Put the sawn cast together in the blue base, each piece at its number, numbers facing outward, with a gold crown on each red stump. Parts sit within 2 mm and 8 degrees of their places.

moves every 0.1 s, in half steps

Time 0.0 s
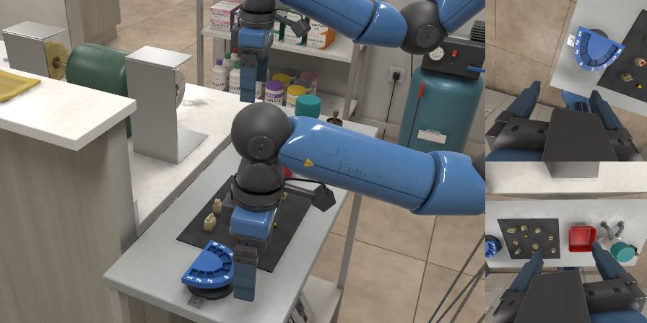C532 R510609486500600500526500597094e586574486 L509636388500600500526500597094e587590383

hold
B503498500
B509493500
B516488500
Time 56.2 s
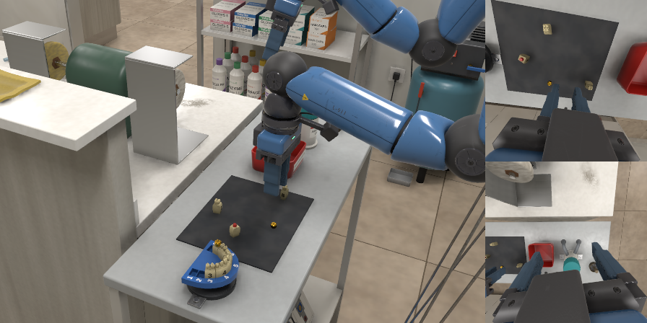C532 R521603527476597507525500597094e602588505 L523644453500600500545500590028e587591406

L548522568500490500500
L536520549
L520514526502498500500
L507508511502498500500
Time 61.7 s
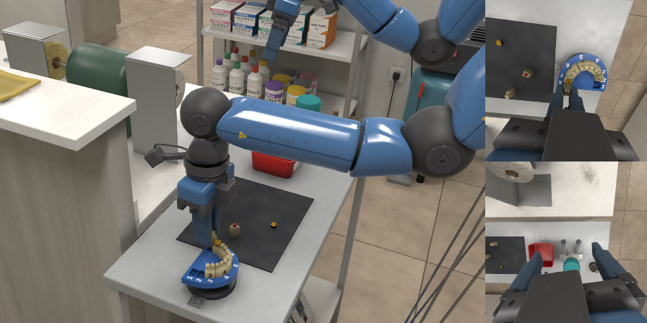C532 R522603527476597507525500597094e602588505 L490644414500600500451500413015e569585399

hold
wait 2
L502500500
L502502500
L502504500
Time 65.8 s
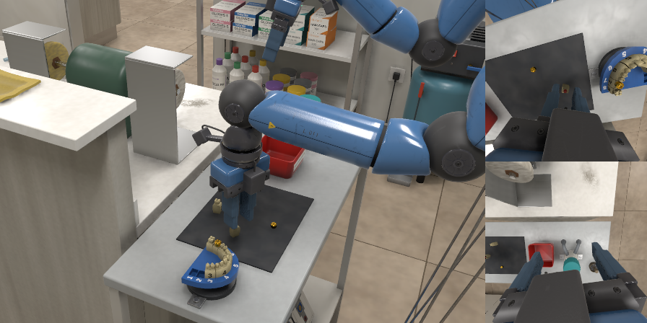C532 R522603527476597507525500597094e602588505 L504648431500600500424500435027e578589403

L500508500
L500514500
L500520500
L500522500
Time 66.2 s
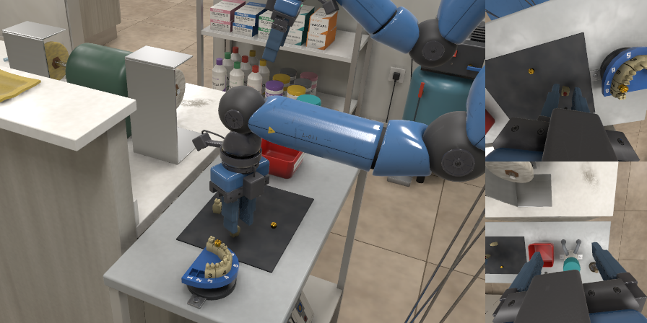C532 R521603527476597507525500597094e602588505 L504651431500600500424500435027e578589403

L500522500
L500518500
L500512500
L500506500
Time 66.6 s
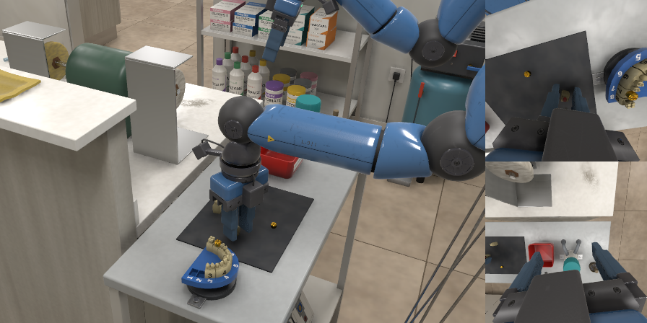C532 R522603527476597507525500597094e602588505 L503655431500600500424500435027e578589403

hold
hold
L502498498500500500481
hold
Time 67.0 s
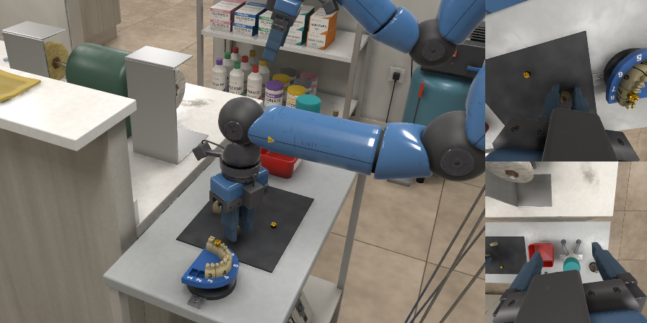C532 R521603527476597507525500597094e602588505 L504655431500600500424500435027e578589403

L500500500
hold
hold
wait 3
L500488498500504500500
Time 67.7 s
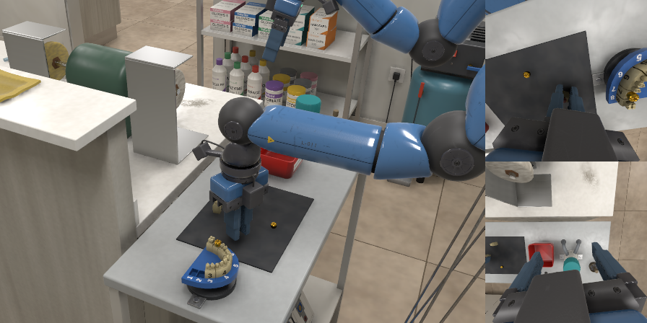C532 R522603527476597507525500597094e602588505 L503655431500600500424500435015e578589403

L498474496500508500500
L495458490500524500500
L490446481500544500500
L483444468500568500500
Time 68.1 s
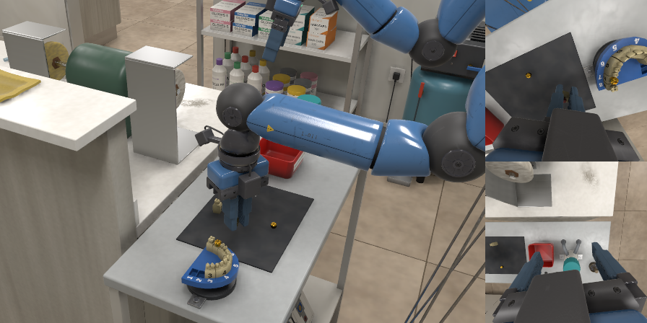C532 R522603527476597507525500597094e602588505 L502647429500600500413500451015e578589402

L479448460500586500500
L478462456500594500500
L476476456498598500500
L476488456498600500500
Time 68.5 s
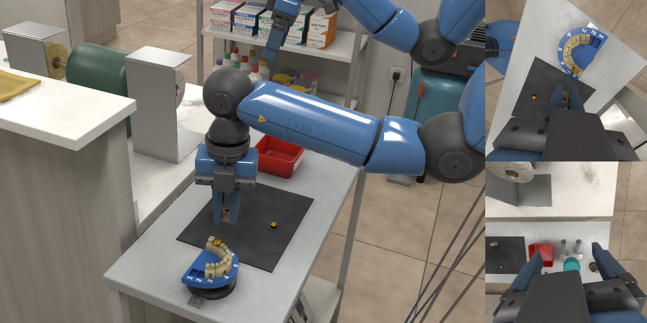C532 R522603527476597507525500597094e602588505 L497638419500600500402500518015e574588400

L476498456500600500500
L478500454500600500500
L476498454500600502500
L476500456500600502500
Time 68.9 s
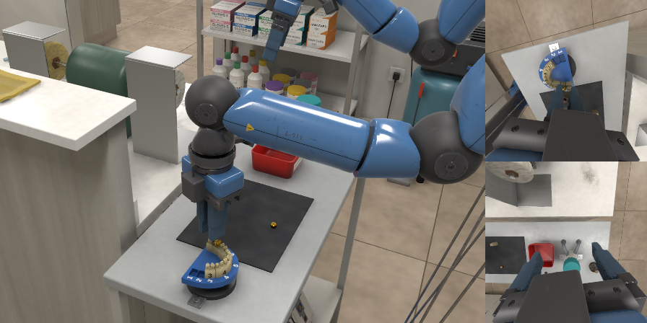C532 R521603527476597507525500597094e602588505 L492638409500600500442500581015e571586397

L478500456500598500500
L479500460500590500500
L481500466500578500500
L488504477498556500500
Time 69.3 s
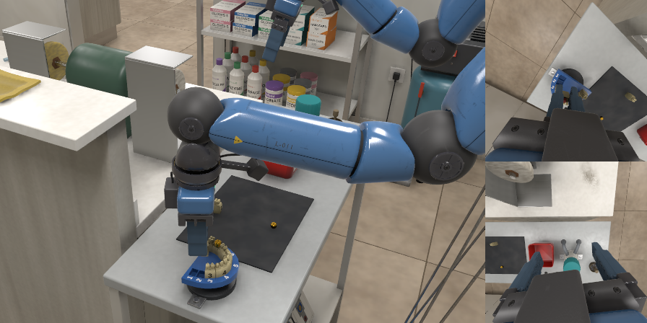C532 R521603527476597507525500597094e602588505 L487638401500600501506499600015e567585394

L493508485498532500500
L499516494500514500500
L500524498
L500524500
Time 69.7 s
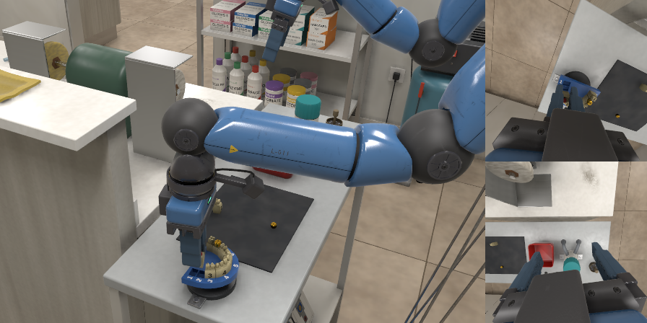C532 R522603527476597507525500597094e602588505 L486642399500600500521500598015e566584394

L500518500
L500510500
hold
hold
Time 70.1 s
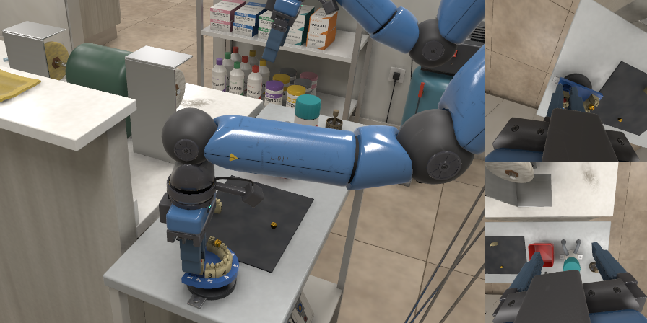C532 R521603527476597507525500597094e602588505 L486644398500600500520500598015e566584394

hold
L502500500500502500500
L502502500
L502504500
L502506500
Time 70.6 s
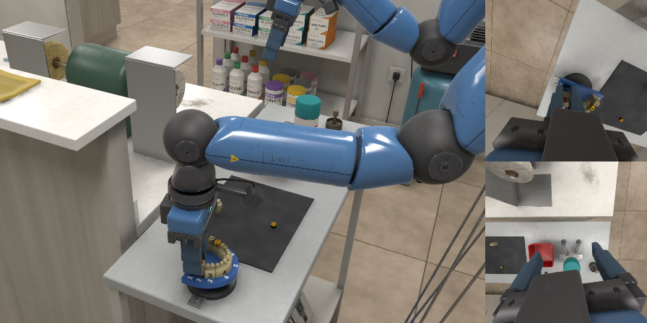C532 R521603527476597507525500597094e602588505 L486645399500600500521500598015e566584394

L502506500
L500508500
L500508500
L500506500
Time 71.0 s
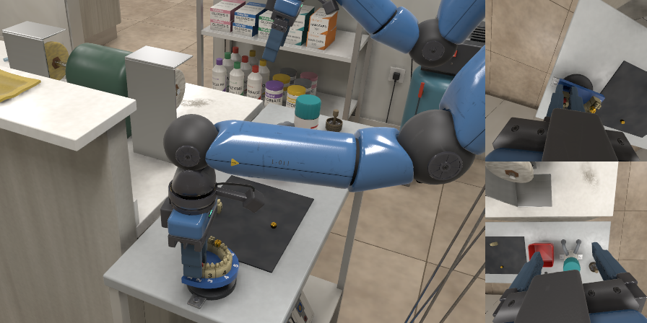C532 R522603527476597507525500597094e602588505 L486647399500600500521500598015e566584394

L500506500
L500504500
L500502500
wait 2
L500502500500500500510
L500502500500500500507
hold
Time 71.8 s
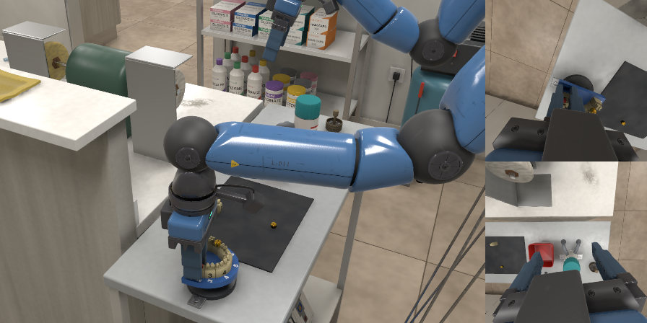C532 R522603527476597507525500597094e602588505 L486648399500600500521500598015e566584394

hold
hold
hold
L502494500
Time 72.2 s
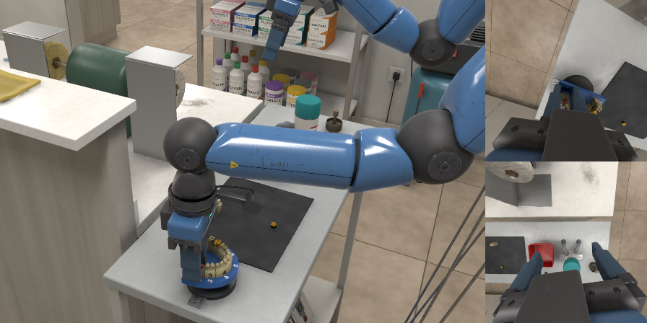C532 R521603527476597507525500597094e602588505 L486648399500600500521500598022e566584394

L502484500
L500474500
L500466500
L500470500
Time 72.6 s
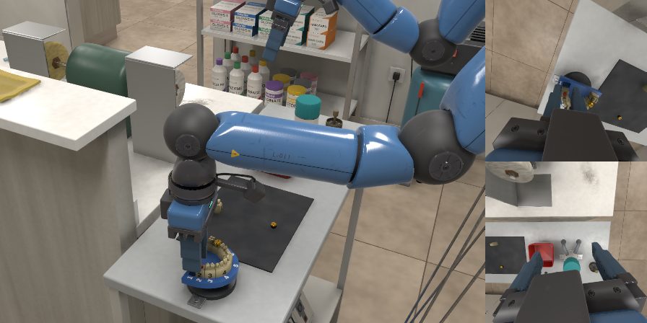C532 R522603527476597507525500597094e602588505 L486642399500600500521500598022e566584394

L502484502
L511494513
L526498530
L540498552
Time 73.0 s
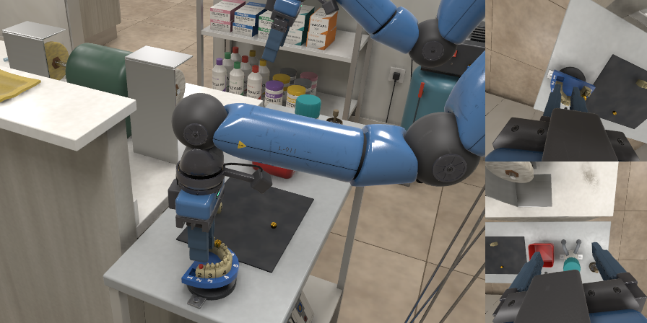C532 R521603527476597507525500597094e602588505 L490641403500600500521500598022e569586395

L554498571
L563502582
L569508586
L569512586
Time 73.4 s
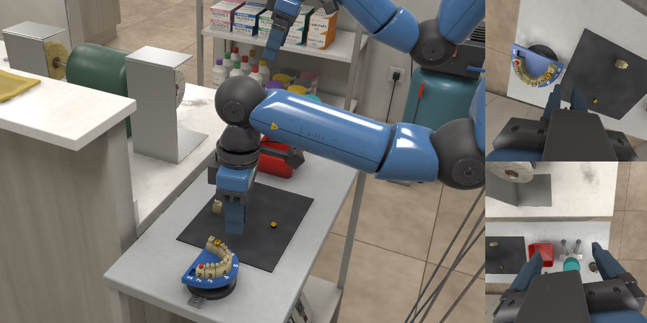C532 R522603528476597507525500597094e602588505 L504641422500600500521500598022e579590399

L567518586
L562522579
L553522567
L538518547
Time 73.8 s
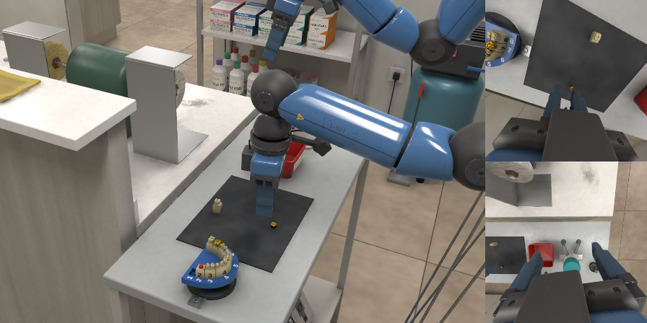C532 R522603527476597507525500597094e602588505 L517646438500600499521500598022e588592402

L520514528
L509510511
L502504502
hold
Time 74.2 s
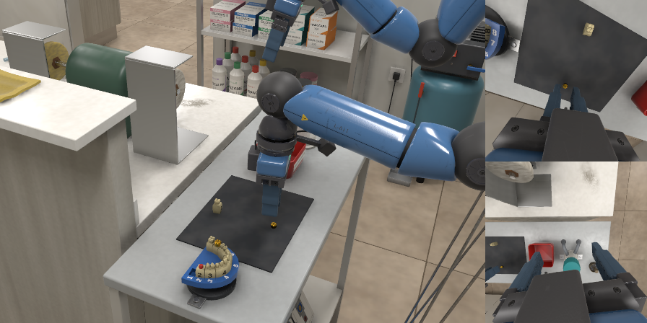C532 R522603527476597507525500597094e602588505 L519648440500600500521500598022e589592402

hold
hold
L500504500
L500510500
L500518500
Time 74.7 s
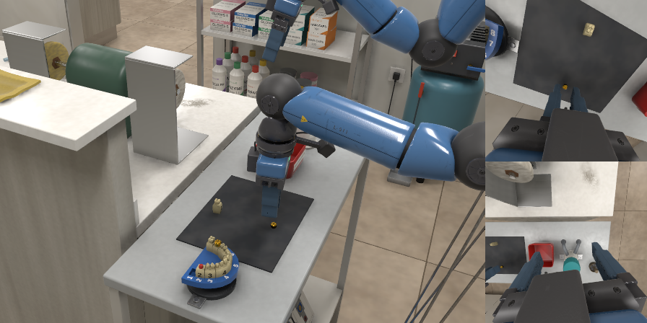C532 R522603527476597507525500597094e602588505 L519649440500600500521500598022e589592402

L500524500
L500528500
L500528500
L500522500
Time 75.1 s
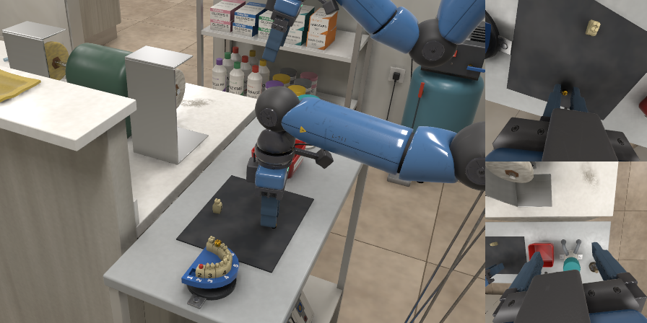C532 R521603527476597507525500597094e602588505 L519655440500600500521500598022e589592402

L500514500
L500508500
hold
hold
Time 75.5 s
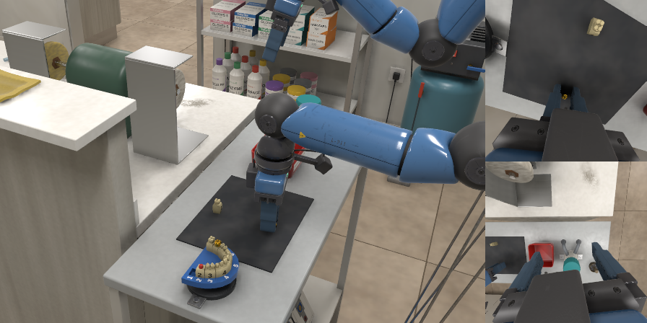C532 R522603527476597507525500597094e602588505 L518657440500600500521500598022e588592402

L502498498500500502487
hold
L500500500
hold
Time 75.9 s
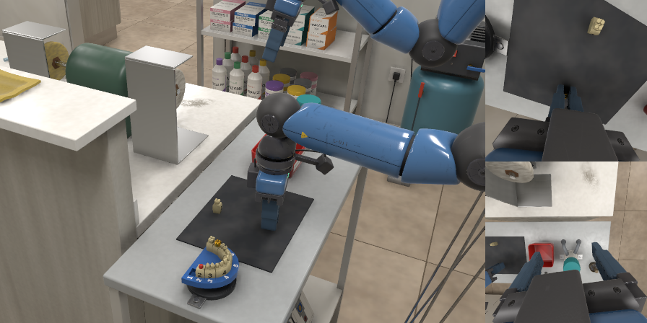C532 R522603527476597507525500597094e602588505 L519657440500600500521500598011e589593402

hold
hold
L500500500500500500497
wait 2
L500488500
L498474496
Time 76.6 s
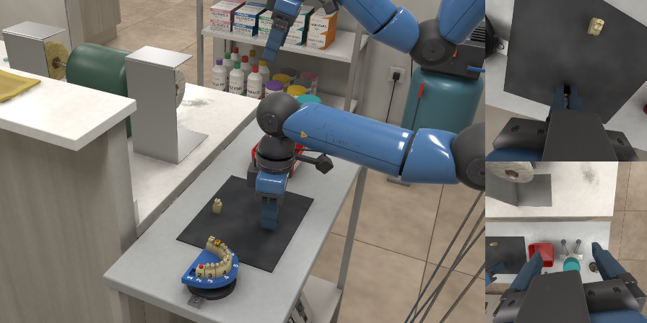C532 R522603527476597507525500597094e602588505 L519656440500600500521500598011e589593402

L489458485
L476446470
L458442446
L444446425
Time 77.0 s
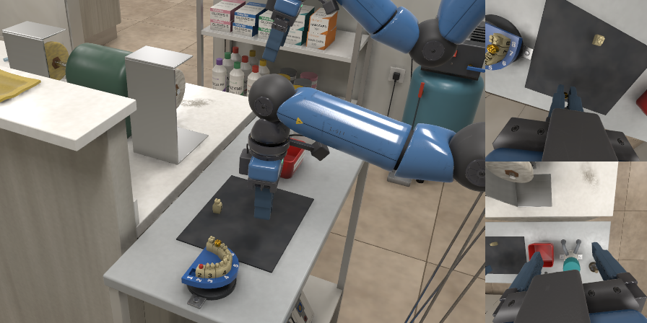C532 R522603528476597507525500597094e602588505 L515647435499600500521500598011e587592401

L433460412
L430476408
L430488408
L431496410
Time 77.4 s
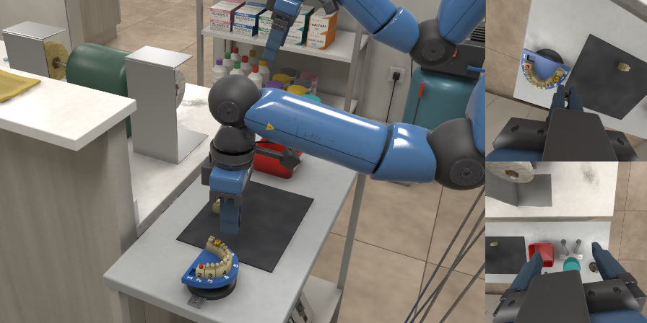C532 R521603527476597507525500597094e602588505 L500639416500600500521500598011e576589398

L440498421
L453498436
L471500461
L485500483
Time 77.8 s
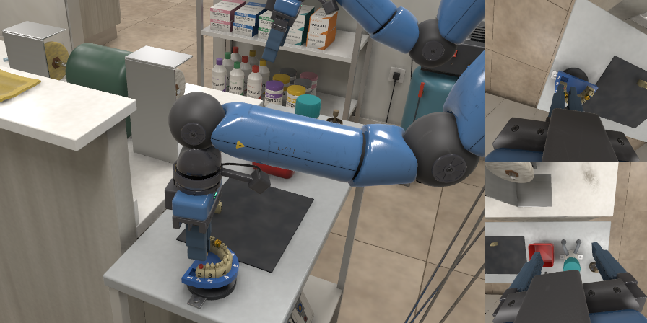C532 R521603527476597507525500597094e602588505 L488639399500600500521500598011e567585394

L497500494
hold
hold
hold
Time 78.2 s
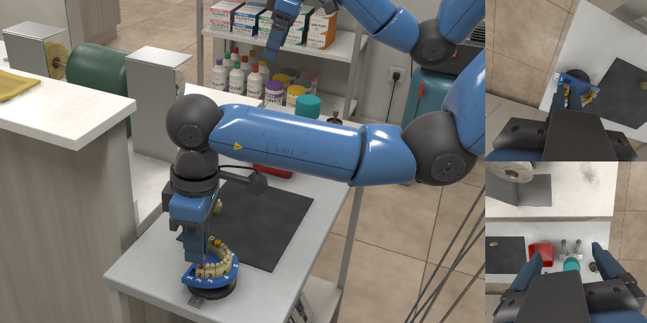C532 R522603528476597507525500597094e602588505 L487639398500600500521500598011e567585393

L500502500
L500504500
L502508500
L502510500
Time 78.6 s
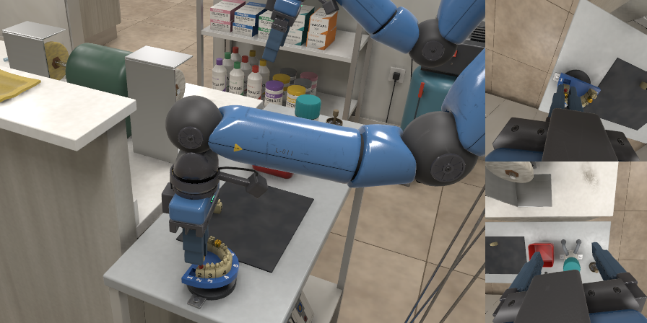C532 R521603527476597507525500597094e602588505 L487640398500600500521500598011e567585394

L500512500
L500510500
L500508500
L500510500
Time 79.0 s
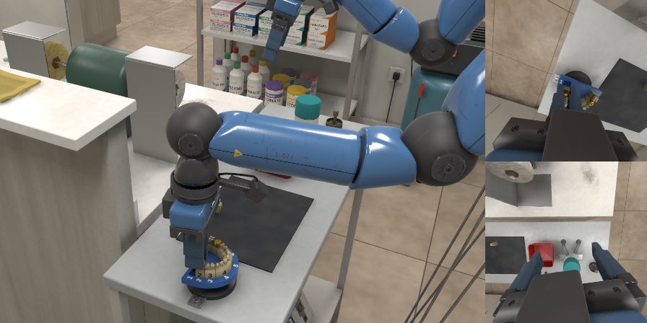C532 R522603527476597507525500597094e602588505 L487643398500600500521500598011e567585394

L500508500
L502504500
L502502500
hold
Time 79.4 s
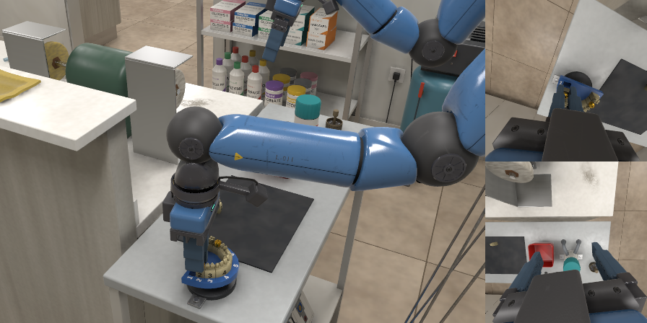C532 R522603527476597507525500597094e602588505 L487644398499600500521500598011e567585394

hold
L500502500500500498507
hold
hold
hold
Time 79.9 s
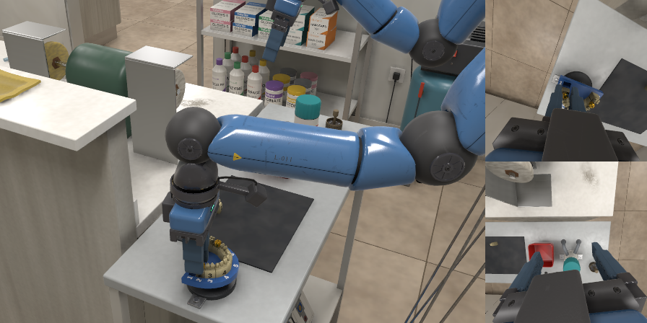C532 R522603527476597507525500597094e602588505 L487644398500600500521500598018e567585394

hold
hold
L500494500
L500488500
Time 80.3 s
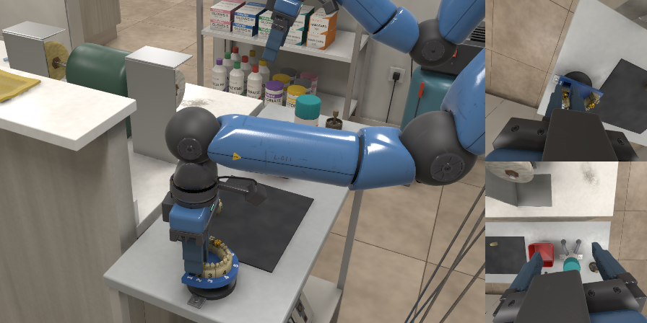C532 R522603527476597507525500597094e602588505 L487644398500600500521500598018e567585394

L500482500
L500482502500498502500
L503488510500490500500
L504494526500478500500
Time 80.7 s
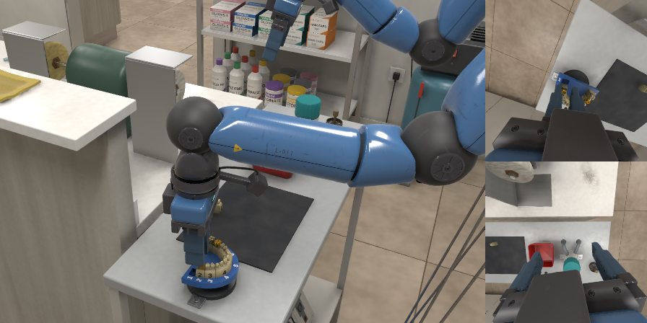C532 R521603527476597507525500597094e602588505 L487641399500600500518500598018e567585394

L506498551500456500509
L510500577500432500500
L512500595500416500500
L511502603500410500500
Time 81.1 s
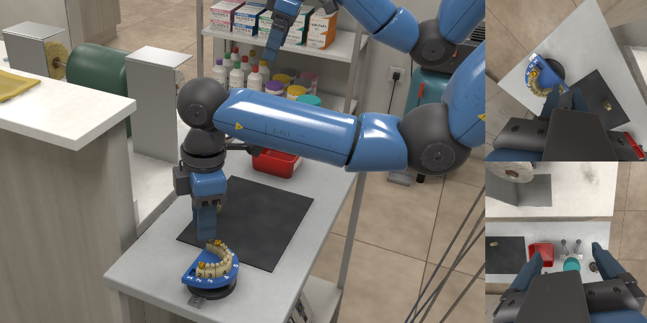C532 R522603527476597507525500597094e602588505 L489641418500600499463500593027e567585399

L511508605502406500500
L513514607502404500500
L514520600502410500500
L511522585500422500500
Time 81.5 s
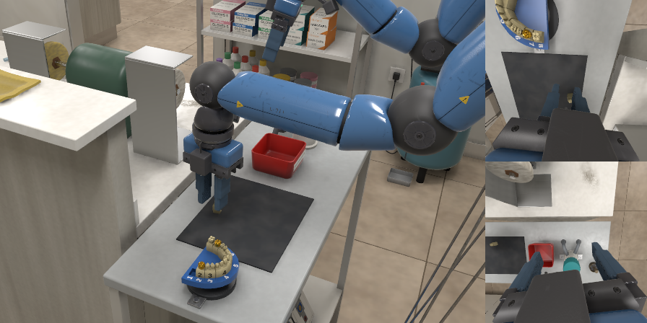C532 R522603527476597507525500597094e602588505 L492644440500600500412500548027e566582408

L507522563500442500500
L503516536502466500500
L503510514502484500500
L502504504
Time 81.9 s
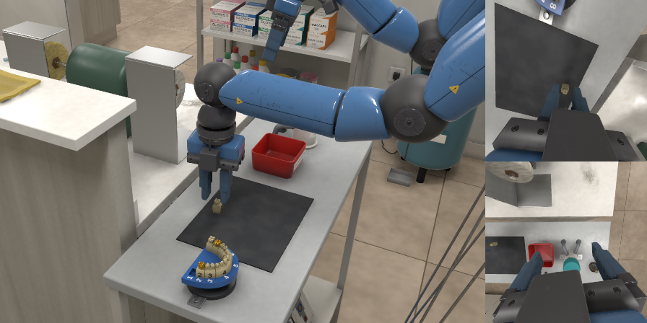C532 R521603528476597507525500597094e602588505 L493648448500600500404500527027e564580413

hold
hold
hold
L500504500
L500508498
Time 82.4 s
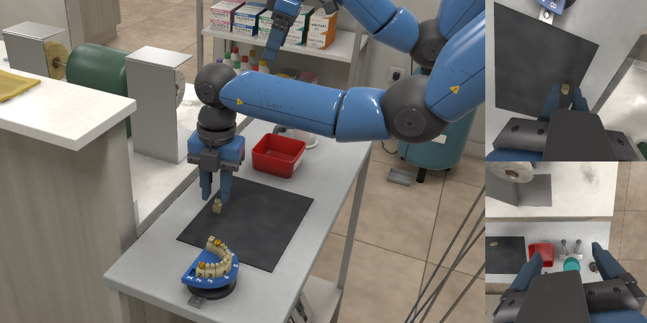C532 R522603527476597507525500597094e602588505 L493648448500600500404500527027e564580413

L500514498
L500520500
L500522500
L500522500
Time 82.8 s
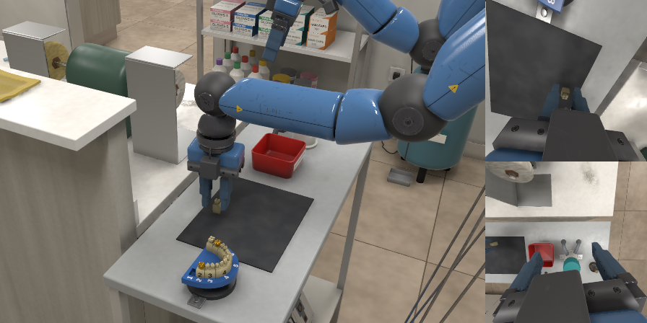C532 R522603527476597507525500597094e602588505 L493652448500600500404500527027e564580413

L500518500
L500512500
hold
hold
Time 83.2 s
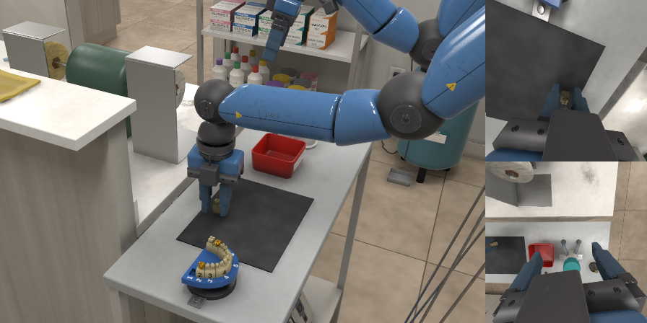C532 R521603527476597507525500597094e602588505 L493655448500600500404500527027e563579413

L502500500500500500482
hold
hold
hold
hold
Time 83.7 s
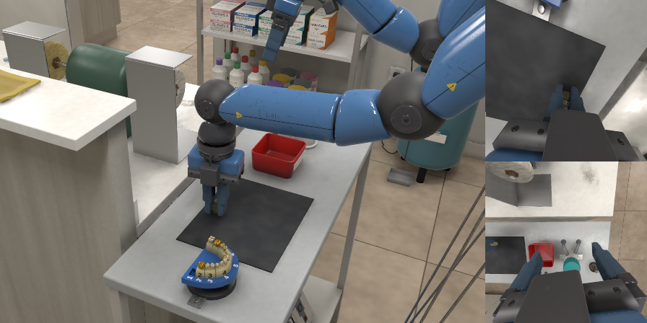C532 R522603527476597507525500597094e602588505 L493655448500600500404500527015e563579414

hold
hold
L500498500500500500494
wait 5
L500488498
L500474496500502500500
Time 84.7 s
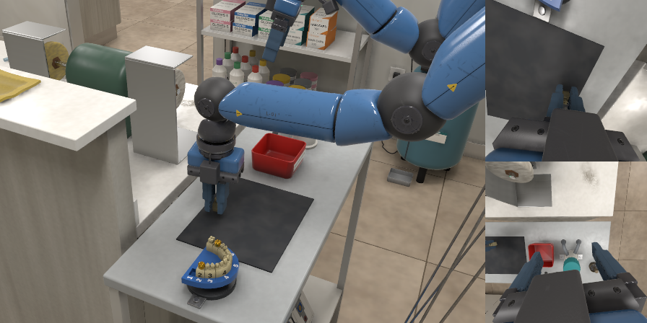C532 R521603527476597507525500597094e602588505 L493653447500600500404500527015e563580413

L497458484500514500500
L495446469500530500500
L490444449500552500500
L488448429500572500500
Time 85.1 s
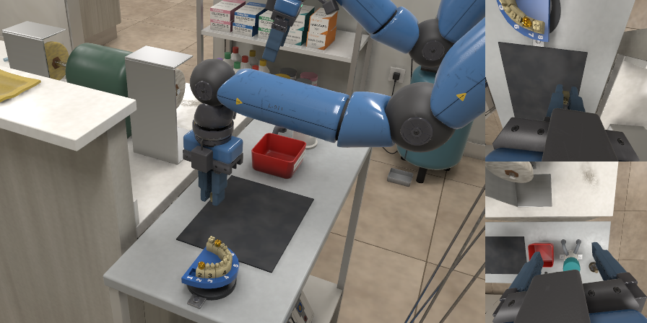C532 R522603528476597507525500597094e602588505 L491642439500600501417499555015e565582410

L483460414500584500500
L484478410498588500500
L484490408498590500500
L482498410498590500500
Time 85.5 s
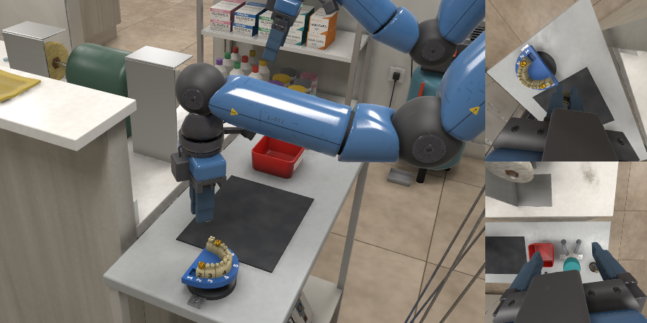C532 R522603527476597507525500597094e602588505 L488638421500600501461499592015e565583402

L481504412498590500500
L483508416500586500500
L488518433500570500500
L490526451500552502500
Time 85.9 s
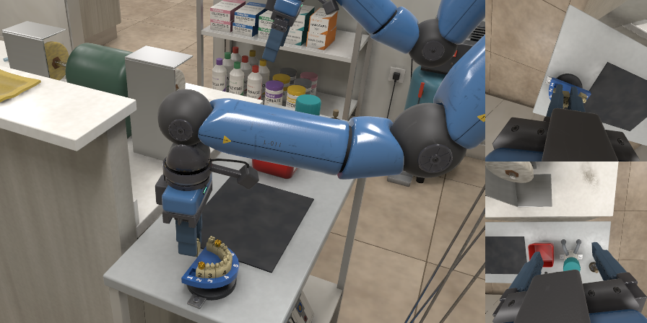C532 R521603527476597507525500597094e602588505 L484641402500600501526499597015e564583395

L494524471498530502500
L499518488498512500500
L500508498500504500500
hold
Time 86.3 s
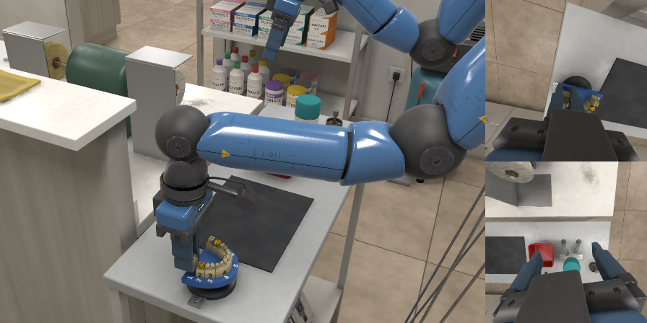C532 R521603527476597507525500597094e602588505 L483644400500600500536500593015e563583394

hold
hold
L502502500
hold
L502504500
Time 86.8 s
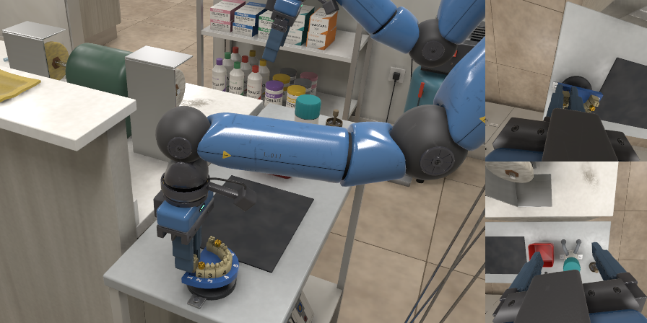C532 R521603527476597507525500597094e602588505 L484644400500600500535500594015e563583394

L502506500
L502508500
L500508500
L500508500
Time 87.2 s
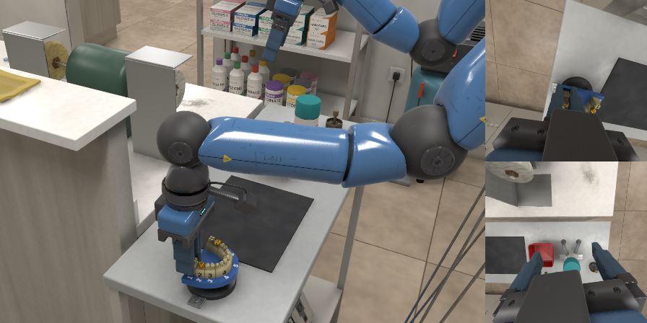C532 R522603527476597507525500597094e602588505 L484646400500600500535500594015e563583394

L500506500
L500506500
L500504500
L500502500
hold
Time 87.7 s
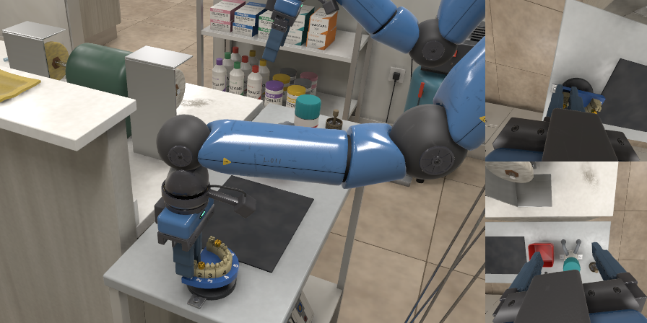C532 R522603527476597507525500597094e602588505 L484647400500600500535500594015e563583394

hold
L500500500500498500510
L500500500500498500507
L500500500500500500500
hold
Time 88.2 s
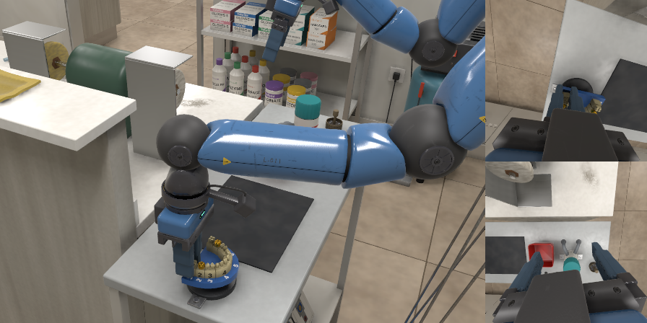C532 R522603527476597507525500597094e602588505 L484648400500600500535500594015e563583394

hold
hold
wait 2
L502494500
L502482500
